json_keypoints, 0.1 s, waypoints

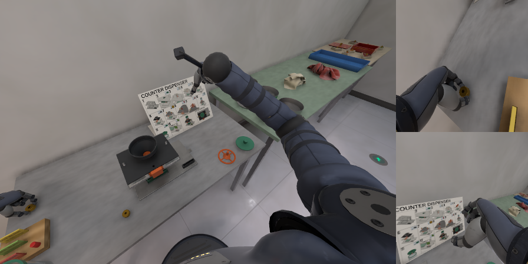R 627 -205 380, 45 21 -87, 79 -54 29, 43, tips 15 7 124, 15 87 125, 6 44 74, -10 40 66, -22 39 59. L 534 576 18, 0 1 -100, -89 46 0, 12, tips 15 -27 124, 16 -64 125, 6 -44 72, -10 -40 64, -21 -39 58. Base. Head -21 47. Camera 125 -28 661, 64 -24 -73, -35 -94 0
{"right": {"points": [572.1, -230.0, 483.7, 601.7, -187.9, 370.8, 651.6, -221.8, 388.8], "thumb": [15.1, 7.2, 124.0], "index": [14.6, 86.7, 125.4], "middle": [6.2, 43.7, 74.1], "ring": [-10.1, 40.3, 65.7], "little": [-21.7, 39.4, 59.3]}, "left": {"points": [534.4, 575.4, 137.9, 520.3, 583.6, 17.9, 548.7, 568.8, 17.8], "thumb": [15.2, -26.8, 124.3], "index": [15.5, -63.8, 125.3], "middle": [6.1, -43.9, 72.2], "ring": [-9.8, -40.0, 63.9], "little": [-21.2, -39.1, 57.7]}, "base": [0.0, 0.0, 0.000], "head": [-0.362, 0.818]}

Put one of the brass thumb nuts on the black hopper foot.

{"right": {"points": [572.1, -230.2, 482.9, 601.3, -187.6, 370.0, 651.8, -221.9, 388.0], "thumb": [14.6, 7.1, 124.1], "index": [14.5, 86.9, 125.3], "middle": [6.2, 43.6, 73.4], "ring": [-10.1, 40.3, 65.9], "little": [-21.4, 39.4, 59.3]}, "left": {"points": [534.0, 574.8, 145.7, 524.9, 579.3, 25.7, 542.6, 570.0, 25.7], "thumb": [16.2, -42.0, 120.4], "index": [17.3, -51.1, 121.2], "middle": [6.1, -43.9, 70.1], "ring": [-9.9, -40.0, 62.3], "little": [-20.1, -39.1, 55.9]}, "base": [0.0, 0.0, -0.001]}
